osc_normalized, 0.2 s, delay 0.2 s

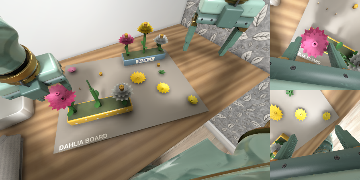R 380 -337 1031, 0 0 -100, -61 -79 0, 92. L 455 105 967, 31 3 -95, 11 -99 0, 63. Base. Head -24 54. Camera 195 -30 1227, 54 -24 -81, -41 -91 0

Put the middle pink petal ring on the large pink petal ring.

[0.000, 0.000, 0.000, 0.000, 0.000, 0.000, -0.67, -0.002, 0.003, -0.067, 0.000, 0.000, 0.000, -0.09, 0.000, 0.000, 0.000, 0.000, 0.000]
